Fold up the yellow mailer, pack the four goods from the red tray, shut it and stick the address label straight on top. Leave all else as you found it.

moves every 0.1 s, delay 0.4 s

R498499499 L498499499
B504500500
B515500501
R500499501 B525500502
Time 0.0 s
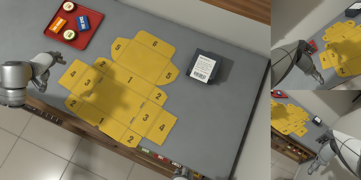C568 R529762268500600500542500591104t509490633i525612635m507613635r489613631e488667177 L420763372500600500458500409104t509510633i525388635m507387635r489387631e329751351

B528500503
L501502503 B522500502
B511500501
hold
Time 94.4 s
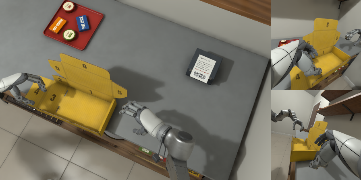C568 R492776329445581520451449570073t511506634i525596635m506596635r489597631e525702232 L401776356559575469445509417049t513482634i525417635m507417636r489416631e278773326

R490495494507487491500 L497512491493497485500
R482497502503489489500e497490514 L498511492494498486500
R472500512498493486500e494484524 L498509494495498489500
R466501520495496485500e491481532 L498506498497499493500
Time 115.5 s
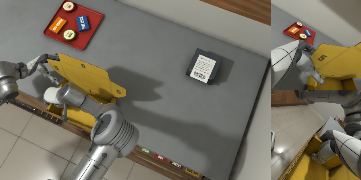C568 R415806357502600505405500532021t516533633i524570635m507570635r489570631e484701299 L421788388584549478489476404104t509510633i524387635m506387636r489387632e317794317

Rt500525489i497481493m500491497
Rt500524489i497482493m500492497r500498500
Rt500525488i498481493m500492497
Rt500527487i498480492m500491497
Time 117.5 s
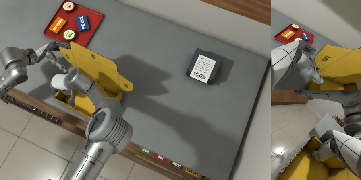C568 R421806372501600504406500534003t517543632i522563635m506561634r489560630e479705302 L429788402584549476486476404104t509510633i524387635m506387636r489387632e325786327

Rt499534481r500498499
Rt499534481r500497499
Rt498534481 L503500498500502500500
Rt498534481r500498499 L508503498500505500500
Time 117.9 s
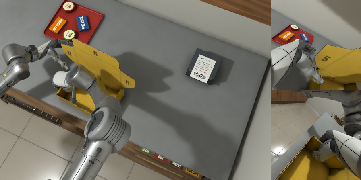C568 R422806374502600505406500535003t517543632i522563635m506561634r489560630e478706303 L430788405584549476486476404104t509510633i524387635m506387636r489387632e326785329

Rt498534481r500497499 L510505498500505500500
Rt498534481 L508507498500504500500
Rt497534481 L505509498500503500500
Rt497534481 L502510499
Rt497534481 L500511499
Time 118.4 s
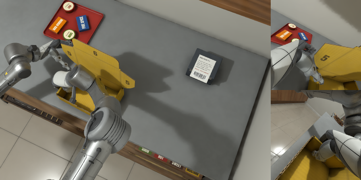C568 R422806374502600505406500535003t517543632i522563635m506561634r489560630e478706303 L432789404583549472482476405104t509510633i524387635m506387636r489387632e327784330

Rt496534481 L500511498
Rt496534481 L500511498
Rt496534481m499490495 L500510498
R500499499t496534481 Lt500497501
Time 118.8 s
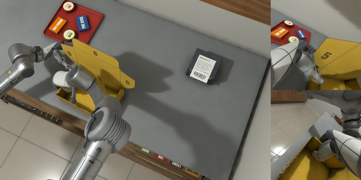C568 R422806374502600505406500535003t517543632i522563635m506561634r489559630e478706303 L434793404582548469478475406104t509511633i524387635m506387636r489387632e328783331

Rt495534481
Rt495534481 Lt501496501
Rt495534481 Lt501495502
Rt495534481
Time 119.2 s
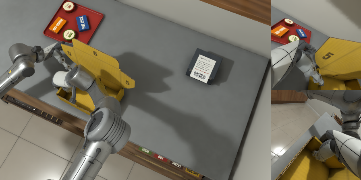C568 R422806374502600505406500535003t517543632i522563635m506561634r489559630e478706303 L434794405582547468479473406104t508513632i524387635m506387636r489387632e329783331

Rt496518492i500488495m500495498r500499499 Lt501494502
Rt500499500i500499500m500499500r500499500
Ri500501500m500501500r500501500 Lt501494502
Lt501493502
Rt500501500i500501500m500501500r500502500
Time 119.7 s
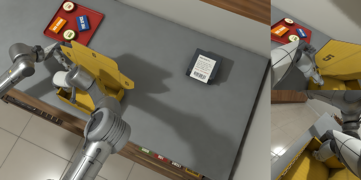C568 R422806374502600505406500535003t517542632i522562635m505561634r489559630e478707303 L434794405582548468479472406104t508513632i524387635m506387636r489387632e329783331

Rt500500499m500501500r500502500 Lt501493502
Rt499496500i499505500m500505500r500505500
Rt499492500i501507500m500507500r500508501 Lt501493502
Rt499493501m501506500 Lt501492502
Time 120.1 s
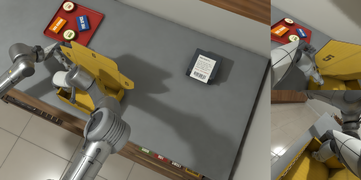C568 R422806374502600505406500535007t517540633i523564635m505562634r489560630e478706303 L434794404582548468479472406104t509512632i524387635m506387636r489387632e329783331

Ri502502500r500505501
Rt500498501i501499500m501500501
Ri501498500m500500501 Lt501492502
Lt501491502
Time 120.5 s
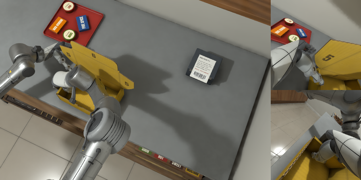C568 R422806374502600505406500535015t516536633i522569635m505567634r489565630e478706303 L434794404582548468479473406104t509512633i524387635m506387636r489387632e329783331

hold
R500494499
R500484499 Lt501490503
R500471500
R500459500 Lt501490502
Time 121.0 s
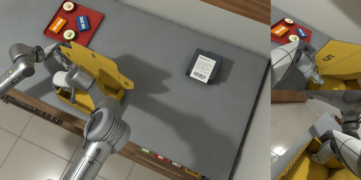C568 R422806374502600505406500535022t515532634i525570635m506570635r489570631e478706303 L434794404582548468479473406104t509511632i524387635m506387636r489387632e329783331

R504460499499503501500 Lt501491502
R510472498497508502500
R514487499496510502500 L500506498t501493502
R512498499497508501500 L500504499t501494501
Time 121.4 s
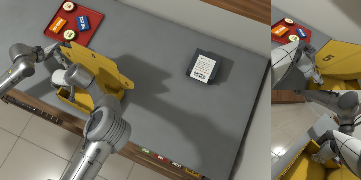C568 R422799374502600505406500535022t515531634i525570635m506570635r489570631e479701302 L434794404582548468479473406104t509512633i524387635m506387636r489387632e329783331

R507506499498505501500 L500503499t501495501
R503511499
R500513499500501500500
R499513499
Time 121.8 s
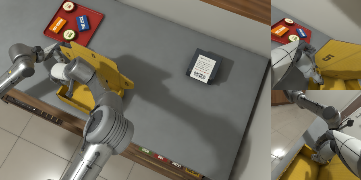C568 R425787374501600502410500544022t515532634i525570635m506570635r489570631e481690299 L434794404582548468479473406104t509511632i524387635m506387636r489387632e329783331

R500515499i500502501
Rm501502501
R502508498i501505503
R503498498i501506503m501504501
